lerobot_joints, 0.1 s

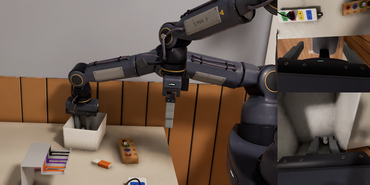R joints -16 84 -59 35 28 73 85, 682 -219 22, 0 -20 -98, 100 -2 0, 26. L joints -36 22 -4 107 -17 63 42, 374 54 216, 0 0 -100, 0 -100 0, 110. Torso joints 529. Camera 387 1010 604, 7 -94 -33, -99 -10 5
{"right_j1.pos": -15.9, "right_j2.pos": 83.6, "right_j3.pos": -58.6, "right_j4.pos": 34.7, "right_j5.pos": 28.0, "right_j6.pos": 72.8, "right_j7.pos": 85.4, "right_grip.pos": 24, "left_j1.pos": -35.8, "left_j2.pos": 21.9, "left_j3.pos": -3.7, "left_j4.pos": 106.7, "left_j5.pos": -17.4, "left_j6.pos": 63.5, "left_j7.pos": 41.7, "left_grip.pos": 100, "t1.pos": 529.0}

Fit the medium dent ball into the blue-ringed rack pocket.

{"right_j1.pos": -15.8, "right_j2.pos": 83.8, "right_j3.pos": -58.6, "right_j4.pos": 34.8, "right_j5.pos": 28.1, "right_j6.pos": 72.5, "right_j7.pos": 85.4, "right_grip.pos": 24, "left_j1.pos": -35.8, "left_j2.pos": 21.9, "left_j3.pos": -3.7, "left_j4.pos": 106.7, "left_j5.pos": -17.4, "left_j6.pos": 63.5, "left_j7.pos": 41.7, "left_grip.pos": 100, "t1.pos": 529.0}
